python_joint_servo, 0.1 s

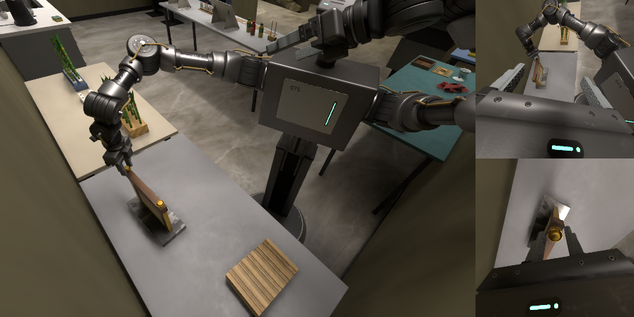R joints 113 57 -133 78 -70 17 0, 516 -564 249, 0 0 -100, -94 -34 0, 37. L joints 125 19 -60 97 -57 37 -89, 362 -70 750, -10 -82 -57, -88 34 -33, 110. Torso joints 864. Base. Camera 857 29 944, -63 -25 -74, -42 91 6
right.servo_j([1.977, 0.994, -2.320, 1.360, -1.217, 0.298, -0.005])
right.gripper.move(0.037)
left.servo_j([2.187, 0.337, -1.055, 1.700, -0.989, 0.653, -1.561])
left.gripper.move(0.110)
torso.move(0.864)
base.move(0.000, 0.000, 0.000)

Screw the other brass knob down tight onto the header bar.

right.servo_j([1.983, 0.990, -2.338, 1.359, -1.206, 0.306, -0.527])
left.servo_j([2.186, 0.337, -1.055, 1.701, -0.989, 0.652, -1.560])
